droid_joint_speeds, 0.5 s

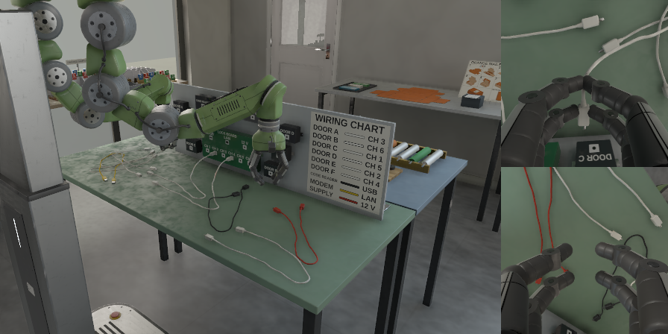R joints 49 -10 54 70 63 -151 -123, 350 -505 187, 0 0 -100, -72 69 0, 24, tips 18 -20 147, 18 20 146, -18 20 146, -18 -20 147. L joints -9 3 18 86 52 -137 -36, 483 136 106, 0 1 -100, 11 99 1, 0, tips 19 3 146, 18 -6 147, -18 -12 145, -18 11 145. Torso joints 825. Base. Camera -519 -1181 665, 71 60 -37, 65 -76 0

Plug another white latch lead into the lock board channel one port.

[0.00, -0.04, 0.09, -0.06, -0.01, 0.01, -0.01, 0.81, 0.000, 0.000, 0.000, 0.000, 0.000, 0.000, 0.000, 0.000, 0.000, 0.000, 0.000, 0.000, -0.34, 0.47, -0.22, -0.47, -0.27, 0.39, 0.26, 1.00, 0.000, 0.000, 0.000, 0.000, 0.000, 0.000, 0.000, 0.000, 0.000, 0.000, 0.000, 0.000, -0.008, 0.000, 0.000, 0.000]
